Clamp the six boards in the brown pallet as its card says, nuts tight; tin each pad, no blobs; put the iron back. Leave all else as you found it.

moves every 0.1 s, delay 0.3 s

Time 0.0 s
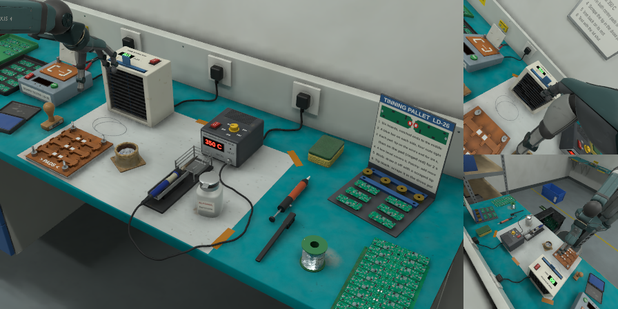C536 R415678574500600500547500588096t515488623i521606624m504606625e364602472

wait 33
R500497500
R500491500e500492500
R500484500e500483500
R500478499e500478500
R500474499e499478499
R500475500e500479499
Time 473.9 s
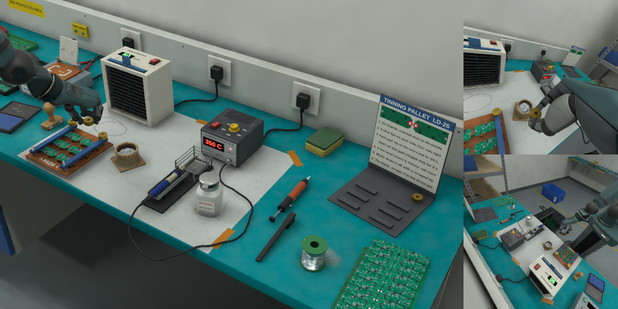C536 R409688539496595532599500511011t515528624i515563626m507545563e337569489

B475499509
B484500505
B493500501
hold
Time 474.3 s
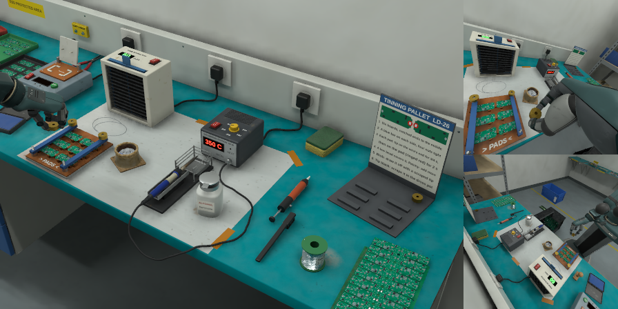C536 R393689534495595532599500516011t515528624i515563626m507545563e324569481

hold
hold
hold
B500500500
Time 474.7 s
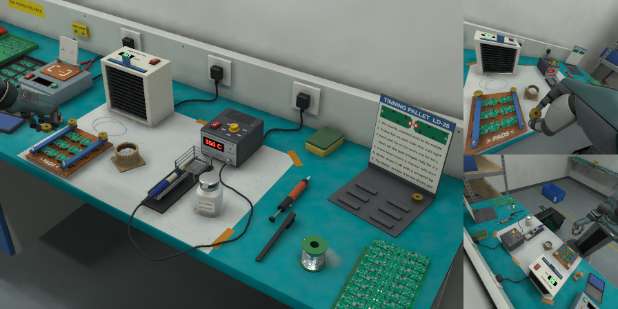C536 R392689534495595532599500516011t515528624i515563626m507545563e322569480

R501505501
R503516503
R505528505
R507540507500499500500
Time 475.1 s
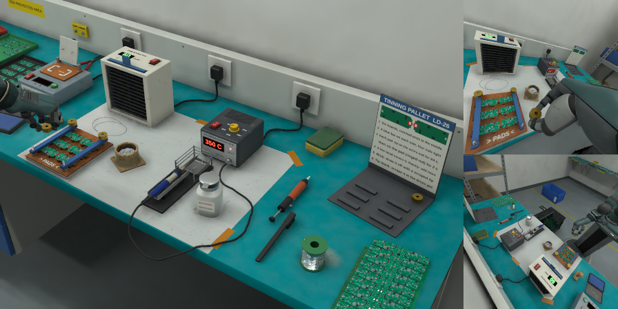C536 R392690534495595532599500516011t515528624i515563626m507545563e323570481

R508543508
R507536506
R504524503
R501510501
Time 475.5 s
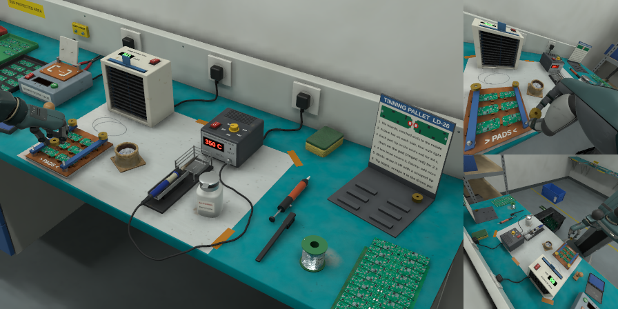C536 R395705537494595532599501517011t515528624i515563626m507545563e339576491

hold
hold
hold
hold
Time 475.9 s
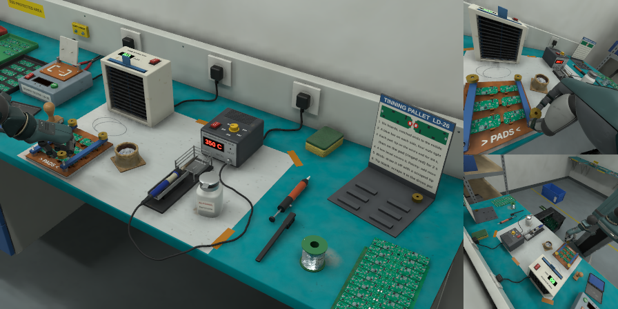C536 R396711538494595532599500517011t515528624i515563626m507545563e345580495

hold
hold
R500504500
R500508500500499499500
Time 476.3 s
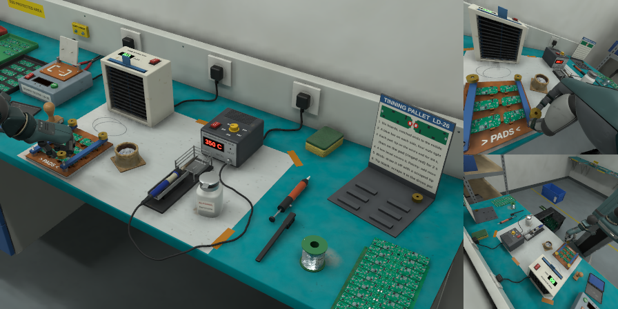C536 R396711537494595532599500517011t515528624i515563626m507545563e345580495

R500509500
R500507500500500500500
hold
hold
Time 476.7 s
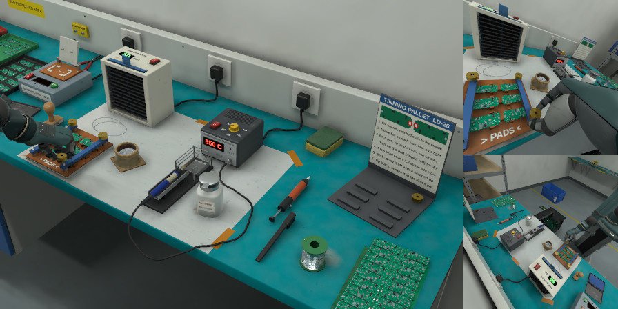C536 R396714538495595532598500518011t515528624i515563626m507545563e347582497

hold
R500503499
R500506500t501506499i501494499
Rt500502500i500498500
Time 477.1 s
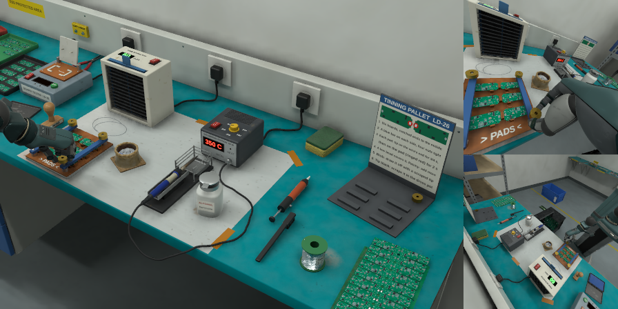C536 R396715538495595532598500517011t515528624i515563626m507545563e348583497

R500501500t500499500i500501500
Rt500497500i500503500
Rt500496500i500504500
hold
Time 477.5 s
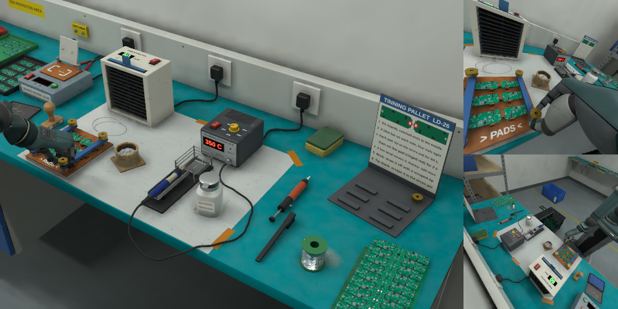C536 R396716537495595532598500517012t515527624i515564626m507545563e349584498

Rt500499500i500504500m500499503
Rm500499507
Rm500498507
Rm499499507
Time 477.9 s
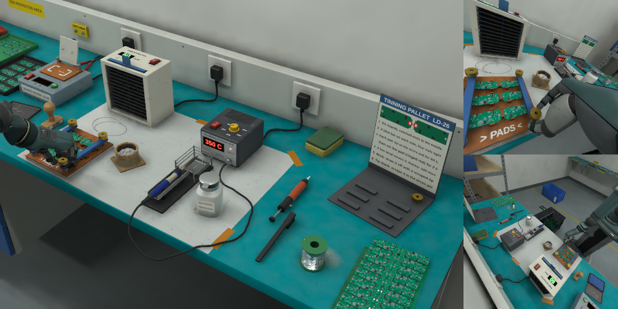C536 R396717537495595532598500517017t515524624i515568626m507544563e349584498

Rm499500502
R500500500498497499500m500500502
R500500501495494498500m500500502
R500500501494492498500
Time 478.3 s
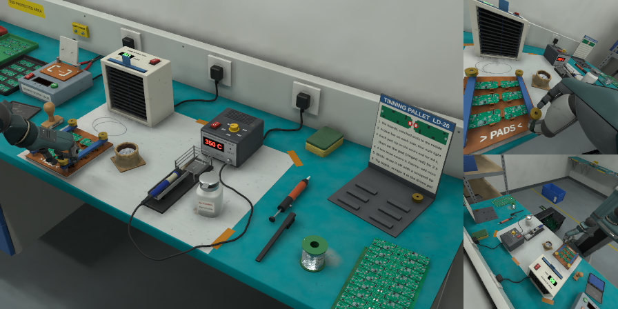C536 R396717537495595532598500517017t515524624i515570626m506543571e349584498

R500500501494492498500
R500499502494492497500m500501501
R500499502494491497500m500501501
R499500502494491498500m500501501
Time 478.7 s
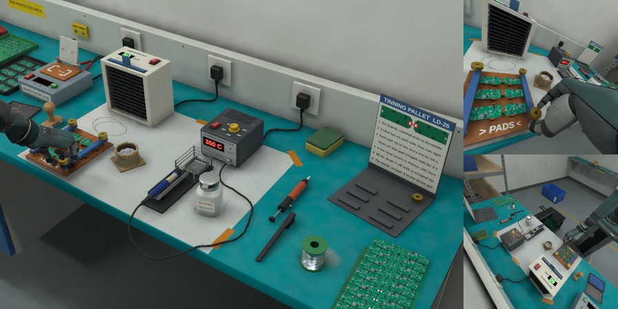C536 R396717537495597523596499528017t515524624i515570626m506542573e348583498

R499500501494491498500
R500500501494491497500
R500500502494491497500
R499500502494491498500
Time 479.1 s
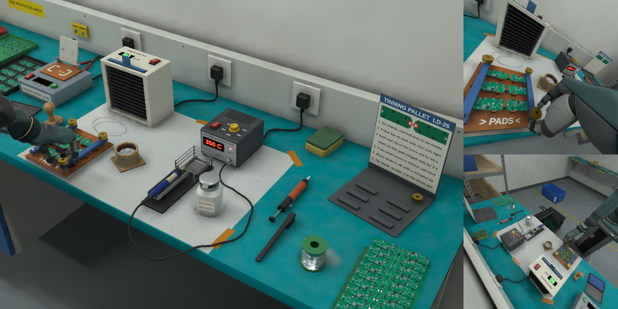C536 R396717538496599513591498541018t515524624i515570626m506543574e348583498

R499500502494491498500
R499500501495492498500
R500500501496494498500
R500499501498496499500
